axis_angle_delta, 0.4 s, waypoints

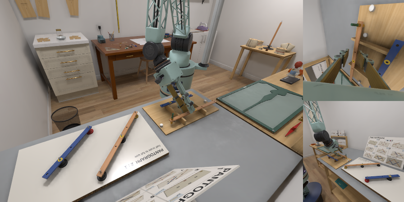R 612 110 66, 24 63 -74, -53 -56 -64, 42. Base. Camera 1213 64 512, -79 -19 -58, -26 97 3

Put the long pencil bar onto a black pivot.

position: -0.6 -1.4 1.8; rotation: -0.94 0.35 -0.02 2.2; gripper: 3.0
base: 0.0 0.0 0.0
